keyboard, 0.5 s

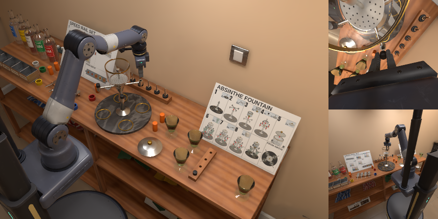R -120 1022 1283, 0 100 -1, -16 1 99, 19. Base. Camera 1290, 0 71 71, 100 0 0

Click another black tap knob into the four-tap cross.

> a3 f7 x19
